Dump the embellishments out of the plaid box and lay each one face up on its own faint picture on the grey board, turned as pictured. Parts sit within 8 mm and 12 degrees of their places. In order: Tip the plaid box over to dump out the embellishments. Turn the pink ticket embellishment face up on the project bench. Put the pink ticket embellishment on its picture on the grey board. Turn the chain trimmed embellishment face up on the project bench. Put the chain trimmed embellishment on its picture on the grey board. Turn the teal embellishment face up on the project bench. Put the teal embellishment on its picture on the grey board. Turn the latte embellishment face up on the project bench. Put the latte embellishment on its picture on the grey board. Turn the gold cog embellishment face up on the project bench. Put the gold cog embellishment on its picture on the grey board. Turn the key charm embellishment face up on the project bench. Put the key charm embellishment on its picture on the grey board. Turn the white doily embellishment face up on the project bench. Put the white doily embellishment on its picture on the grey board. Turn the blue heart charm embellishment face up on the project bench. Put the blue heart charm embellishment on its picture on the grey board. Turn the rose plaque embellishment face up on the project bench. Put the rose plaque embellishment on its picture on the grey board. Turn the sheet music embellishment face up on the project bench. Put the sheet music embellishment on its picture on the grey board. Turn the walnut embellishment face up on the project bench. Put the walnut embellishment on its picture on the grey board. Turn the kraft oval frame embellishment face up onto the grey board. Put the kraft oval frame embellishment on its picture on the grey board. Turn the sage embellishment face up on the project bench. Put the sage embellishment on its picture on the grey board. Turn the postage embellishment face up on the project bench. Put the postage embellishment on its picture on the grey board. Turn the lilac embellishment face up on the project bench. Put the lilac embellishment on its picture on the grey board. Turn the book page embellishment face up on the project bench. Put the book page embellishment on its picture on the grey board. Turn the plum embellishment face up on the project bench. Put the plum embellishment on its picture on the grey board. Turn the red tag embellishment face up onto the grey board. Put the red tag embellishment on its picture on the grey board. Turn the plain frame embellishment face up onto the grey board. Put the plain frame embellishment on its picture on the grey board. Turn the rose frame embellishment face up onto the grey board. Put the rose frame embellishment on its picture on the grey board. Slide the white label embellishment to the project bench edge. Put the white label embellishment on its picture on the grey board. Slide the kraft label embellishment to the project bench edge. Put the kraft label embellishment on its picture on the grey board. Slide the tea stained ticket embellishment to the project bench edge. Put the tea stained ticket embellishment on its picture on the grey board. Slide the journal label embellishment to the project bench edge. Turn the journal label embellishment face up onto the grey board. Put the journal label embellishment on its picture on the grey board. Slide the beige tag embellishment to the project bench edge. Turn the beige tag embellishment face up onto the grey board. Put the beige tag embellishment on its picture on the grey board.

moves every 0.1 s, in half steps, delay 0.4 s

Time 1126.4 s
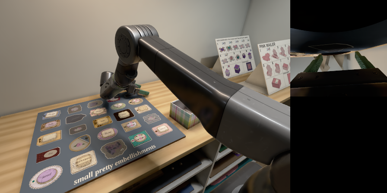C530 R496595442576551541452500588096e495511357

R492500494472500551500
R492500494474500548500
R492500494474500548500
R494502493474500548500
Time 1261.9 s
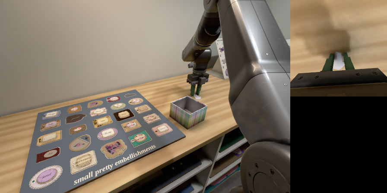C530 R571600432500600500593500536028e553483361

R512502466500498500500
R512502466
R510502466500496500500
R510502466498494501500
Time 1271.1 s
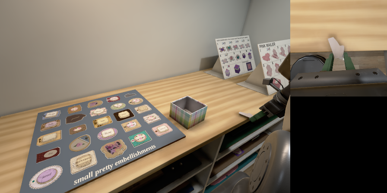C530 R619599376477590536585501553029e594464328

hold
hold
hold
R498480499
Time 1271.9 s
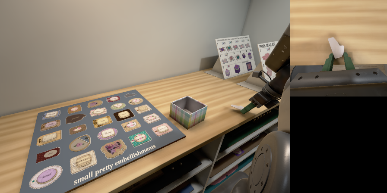C530 R614595386477590536585501553029e589463331

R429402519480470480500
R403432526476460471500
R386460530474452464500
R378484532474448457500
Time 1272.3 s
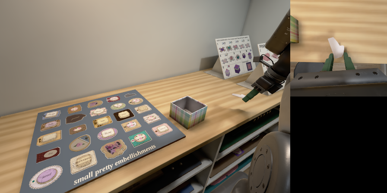C530 R608574387479593529580499560029e577452321

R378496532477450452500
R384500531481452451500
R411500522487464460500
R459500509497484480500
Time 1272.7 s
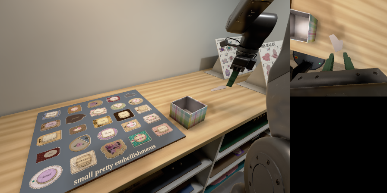C530 R588564393496600509558495581028e562449320

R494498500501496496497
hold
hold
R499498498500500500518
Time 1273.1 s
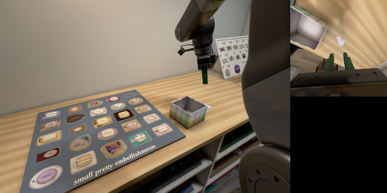C530 R566564399527596499529493596028e544451326

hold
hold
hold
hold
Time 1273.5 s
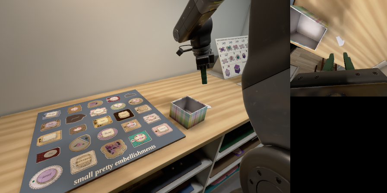C530 R566564399528596500528492596025e543451326

hold
hold
R499492498
R499480498501500502500
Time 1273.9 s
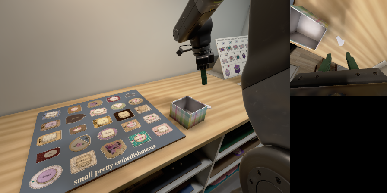C530 R566564399528596500528492596046e543451326

R499476496500500515500
R501478496501498533500
R502484499502498537500
R500492500500500531500
R498496499501500518500
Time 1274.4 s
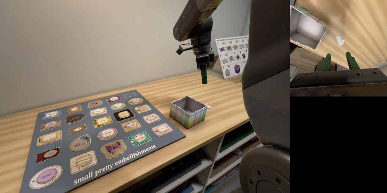C530 R566561399525597500528493596046e544450324

hold
R499498496501500502500
hold
R499500498500500500482
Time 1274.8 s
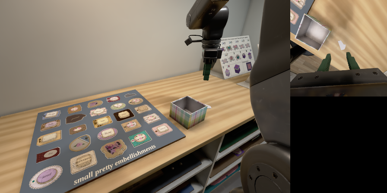C530 R566559399502600500529500596046e549449323

R499508498500494500500
R499522498500484500500
R500546500500470500500
R501570504500454500500
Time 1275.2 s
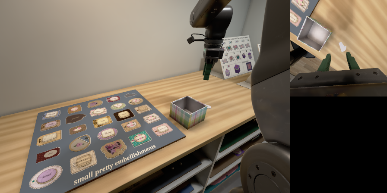C530 R566559399500600500528500596046e550449323

R501586504500444500500
R501592504500444500500
R501590502502460499500
R500584500502478499500
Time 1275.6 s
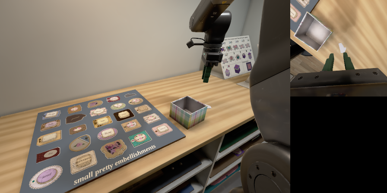C530 R566566399500600500511500599028e550452329

R499566498502490499500
R499546498
R499524496
hold
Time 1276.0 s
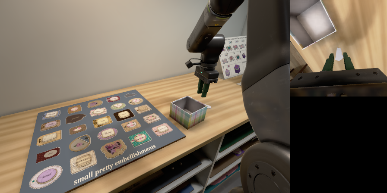C530 R566584400500600500478500598028e550459338

hold
hold
hold
R502510499
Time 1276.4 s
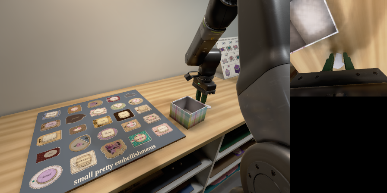C530 R566596400500600500474500596028e550465345

R502522499
R502522499
R499512498
R499504496
hold
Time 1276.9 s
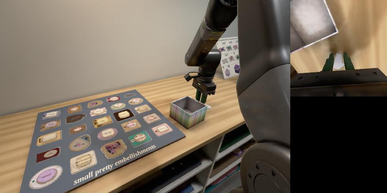C530 R566597400500600500474500596028e550465346

hold
R504502499
R508502500
R515502500500500500500
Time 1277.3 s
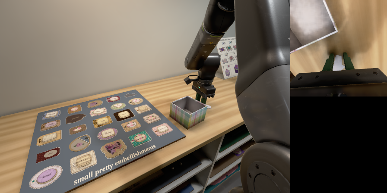C530 R567600401500600500474500596027e550467348

R519502501
R519502503
R519502503
R519502503500506500500
R521502503500512500500
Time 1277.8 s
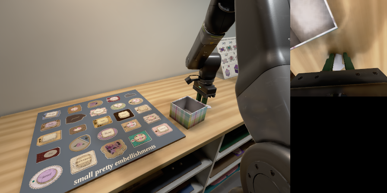C530 R568600401500600500474500596028e551467348

R522502505500514500500
R522502505500516500500
R521502503500518500500
R521502503500518500500
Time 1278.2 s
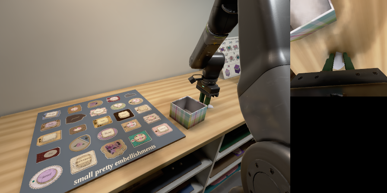C530 R573600402500600500477500597028e553468349

R521502503500518500500
R523502502500520500500
R523502500500520500500
R525502500499520498500
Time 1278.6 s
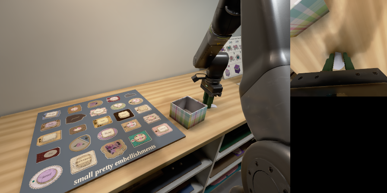C530 R578600403500600500489500599028e556469349

R524502498499518498500
R524502498500518500500
R524502496500520500500
R524502496500520500500
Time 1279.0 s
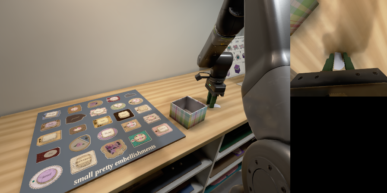C530 R583600404500600500505500600028e560470350

R524502496500520500500
R523502494500520500500
R525502493499520498500
R523502492499520498500
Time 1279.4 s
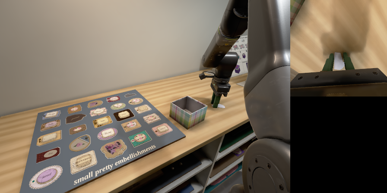C530 R589600404500600500520500598028e563471350

R523502492500520500500
R525502491500520500500
R524502489500520500500
R524502487500520500500
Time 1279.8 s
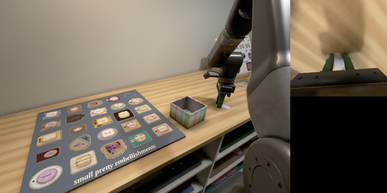C530 R594600404500600500535500594028e566471350

R523502486500516500500
R523502486500512500500
R523502484500508500500
R523502484500506500500
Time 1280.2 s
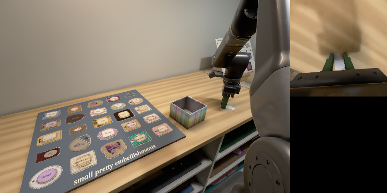C530 R599600402500600500547500588028e568471349

R521502484
R520502482500502500500
R524502481
R522502482
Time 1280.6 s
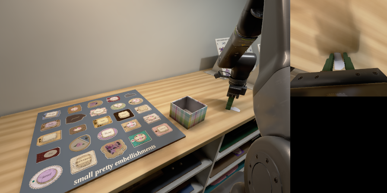C530 R604600399500600500554500584028e572471348

R522502482
R522502482
R520502482
R517502485
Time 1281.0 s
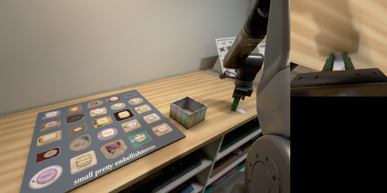C530 R609600396500600500556500583028e575471347

R510502491
hold
hold
hold
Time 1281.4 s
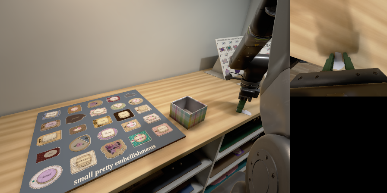C530 R614600393500600500556500583028e578470345

R505502495
R511502489
R515502486
R517502485
R517502485
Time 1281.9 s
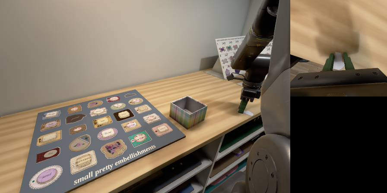C530 R615600392500600500555500583028e579470345

R513502488
hold
hold
hold
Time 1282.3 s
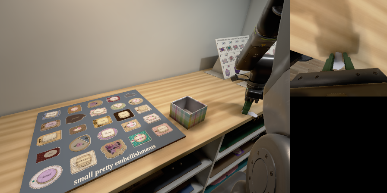C530 R619600389500600500556500583028e581470344

R499490498500502500512
R499478498503506503500
R509478487514522515500
R522486475524540527500
R529494469531548531500
